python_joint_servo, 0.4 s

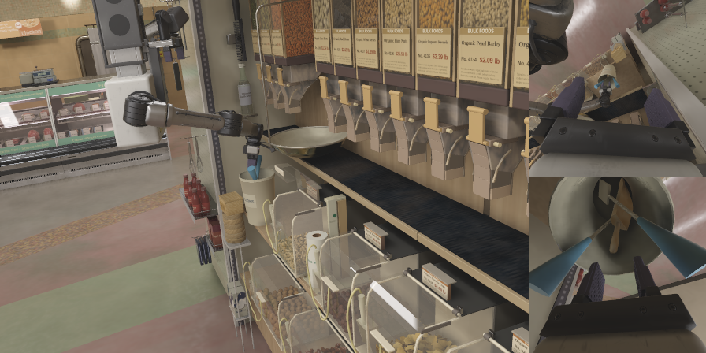R joints 72 -12 -104 58 -89 74 83, 463 169 300, -17 2 -98, -19 -98 1, 47. L joints 47 133 -1 129 148 -107 -1, 149 380 831, -1 0 -100, 49 87 0, 94. Torso joints 674. Base. Camera 396 -2105 995, 5 95 -32, 99 -9 -10
right.servo_j([1.260, -0.218, -1.823, 1.014, -1.560, 1.289, 1.441])
right.gripper.move(0.047)
left.servo_j([0.827, 2.316, -0.010, 2.246, 2.589, -1.864, -0.023])
left.gripper.move(0.094)
torso.move(0.674)
base.move(0.000, 0.000, 0.000)

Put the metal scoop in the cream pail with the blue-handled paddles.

right.servo_j([1.385, -0.173, -1.753, 1.160, -1.500, 1.379, 1.521])
